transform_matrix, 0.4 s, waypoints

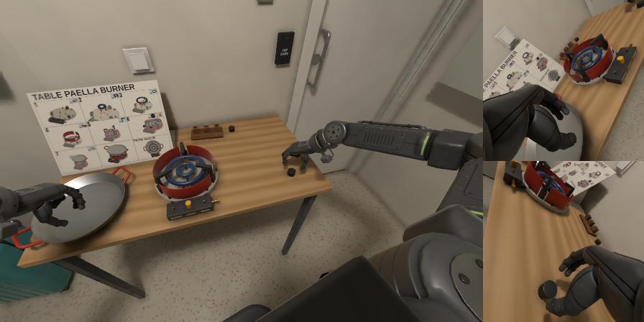R 466 -416 51, -1 1 -100, 82 57 0, 46, tips 13 10 104, 20 68 105, 5 68 105, -9 33 55, -18 33 50. L 482 220 171, 0 0 -100, -83 56 0, 29, tips 10 -19 104, 18 -60 106, 3 -60 105, -8 -34 55, -18 -33 50. Base. Head -26 46. Camera 126 -36 558, 63 -30 -72, -44 -90 0
right matrix: -0.574 0.819 -0.005 0.466 0.819 0.574 0.010 -0.416 0.011 0.002 -1.000 0.051; gripper: 0.046; thumb: 0.013 0.010 0.104; index: 0.020 0.068 0.105; middle: 0.005 0.068 0.105; ring: -0.009 0.033 0.055; little: -0.018 0.033 0.050
left matrix: -0.558 -0.830 -0.001 0.482 -0.830 0.558 -0.001 0.220 0.001 0.000 -1.000 0.171; gripper: 0.029; thumb: 0.010 -0.019 0.104; index: 0.018 -0.060 0.106; middle: 0.003 -0.060 0.105; ring: -0.008 -0.034 0.055; little: -0.018 -0.033 0.050
base: 0.000 0.000 0.000
head: -0.450 0.798

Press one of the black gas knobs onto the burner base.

right matrix: -0.572 0.820 -0.005 0.467 0.820 0.572 0.005 -0.416 0.006 -0.001 -1.000 0.049; little: -0.017 0.033 0.050
left matrix: -0.558 -0.830 0.000 0.481 -0.830 0.558 -0.001 0.220 0.001 0.000 -1.000 0.171; ring: -0.009 -0.034 0.055; little: -0.017 -0.033 0.049
head: -0.449 0.798
